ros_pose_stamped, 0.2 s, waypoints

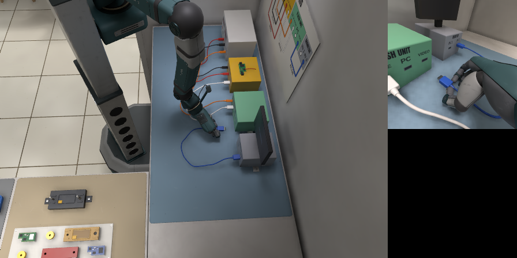R 228 -456 -2, 47 -18 -87, -27 -96 5, 7, tips 18 31 106, 18 61 108, 7 43 69. Base. Camera -171 -873 1076, 26 39 -88, 85 -53 1
pose: {position: {x: 0.2282, y: -0.4561, z: -0.0023}, orientation: {x: 0.958, y: -0.126, z: 0.252, w: 0.060}}
gripper: {position: 0.0065}
thumb: {thumb_x: 0.0182, thumb_y: 0.0308, thumb_z: 0.1064}
index: {index_x: 0.0179, index_y: 0.0612, index_z: 0.1079}
middle: {middle_x: 0.0066, middle_y: 0.0435, middle_z: 0.0686}
base: {forward: 0.0000, left: 0.0000, turn_left: 0.000}

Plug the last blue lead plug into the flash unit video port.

pose: {position: {x: 0.2288, y: -0.4589, z: -0.0003}, orientation: {x: 0.958, y: -0.126, z: 0.252, w: 0.061}}
gripper: {position: 0.0000}
thumb: {thumb_x: 0.0181, thumb_y: 0.0368, thumb_z: 0.1034}
index: {index_x: 0.0199, index_y: 0.0522, index_z: 0.1039}
middle: {middle_x: 0.0066, middle_y: 0.0435, middle_z: 0.0656}
